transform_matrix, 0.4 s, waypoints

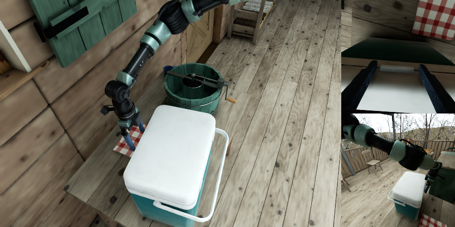R 413 -302 313, -2 10 -99, -99 -17 1, 80. Camera 812 106 1055, -57 -35 -74, -47 88 -6
matrix: 0.168 -0.986 -0.024 0.413 -0.980 -0.169 0.105 -0.302 -0.107 0.006 -0.994 0.313; gripper: 0.080

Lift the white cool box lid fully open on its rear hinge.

matrix: 0.170 -0.985 -0.022 0.414 -0.980 -0.172 0.098 -0.299 -0.101 0.005 -0.995 0.301
